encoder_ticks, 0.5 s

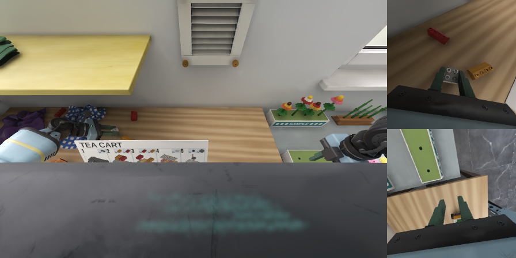R joints 108 100 -109 133 -101 79 -56, 261 -437 172, 0 1 -100, -100 -1 0, 30. L joints 38 60 -41 70 -65 50 -80, 491 430 31, 41 -58 -71, -82 -57 0, 31. Torso joints 493. Base. Head 0 57. Camera 116 0 623, 55 0 -84, 0 -100 0
3275,3185,802,3563,902,2949,1408,30,2482,2728,1577,2847,1311,2620,1142,31,493,0,0,2048,2048,2696

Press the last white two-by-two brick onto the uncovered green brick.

3275,3183,802,3562,902,2949,1409,30,2484,2707,1575,2815,1311,2631,1111,12,493,0,0,2048,2049,2695
